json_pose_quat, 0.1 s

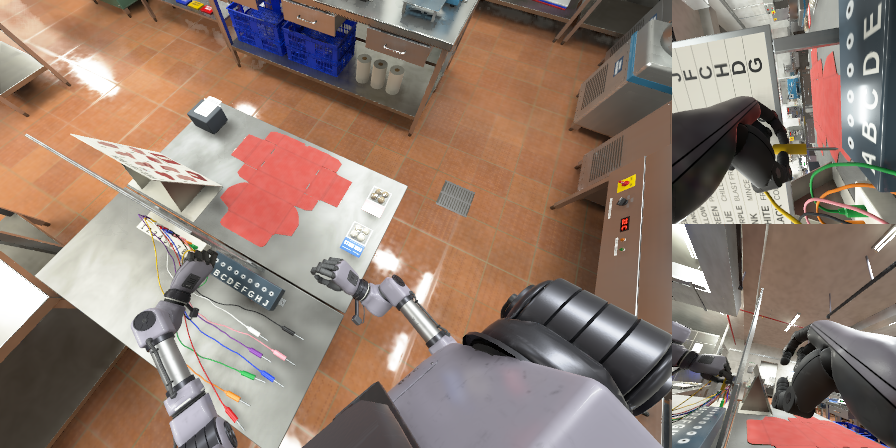R 333 -35 175, 73 63 -28, 44 -10 89, 8, tips 15 30 108, 22 63 109, 5 43 74, -11 40 66, -27 38 60. L 600 227 144, 89 -19 -42, 7 95 -29, 1, tips 13 -34 108, 22 -55 110, 5 -45 61, -12 -43 55, -28 -40 51. Base. Head -34 69. Camera 206 -32 861, 30 -20 -93, -57 -82 0
{"right": {"position": [0.333, -0.035, 0.175], "rotation": [0.144, 0.463, 0.654, 0.581], "gripper": 0.008, "thumb": [0.015, 0.030, 0.108], "index": [0.022, 0.063, 0.109], "middle": [0.005, 0.043, 0.074], "ring": [-0.011, 0.040, 0.066], "little": [-0.027, 0.038, 0.060]}, "left": {"position": [0.600, 0.227, 0.144], "rotation": [0.520, -0.048, 0.841, -0.145], "gripper": 0.001, "thumb": [0.013, -0.034, 0.108], "index": [0.022, -0.055, 0.110], "middle": [0.005, -0.045, 0.061], "ring": [-0.012, -0.043, 0.055], "little": [-0.028, -0.040, 0.051]}, "base": [0.000, 0.000, 0.000], "head": [-0.601, 1.201]}

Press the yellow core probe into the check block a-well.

{"right": {"position": [0.333, -0.034, 0.175], "ring": [-0.012, 0.041, 0.066], "little": [-0.027, 0.038, 0.059]}, "left": {"position": [0.600, 0.227, 0.143], "rotation": [0.519, -0.048, 0.841, -0.145], "gripper": 0.000, "thumb": [0.017, -0.046, 0.103], "index": [0.021, -0.044, 0.103], "middle": [0.005, -0.045, 0.063], "little": [-0.027, -0.040, 0.051]}}
